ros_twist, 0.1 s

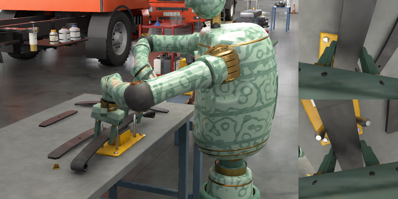R 407 -108 74, 20 -7 -98, 92 -33 21, 50. L 491 130 66, 19 -6 -98, 93 -31 20, 50. Base. Camera 234 1692 619, 5 -97 -25, -100 -6 0

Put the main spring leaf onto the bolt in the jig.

right_twist: {linear: {x: -0.005, y: -0.001, z: -0.016}, angular: {x: 0.01, y: -0.02, z: -0.02}}
right_gripper: {position: 0.040}
left_twist: {linear: {x: 0.000, y: 0.001, z: -0.016}, angular: {x: 0.00, y: 0.00, z: 0.00}}
left_gripper: {position: 0.040}
cmd_vel: {linear: {x: 0.000, y: 0.000}, angular: {z: 0.00}}
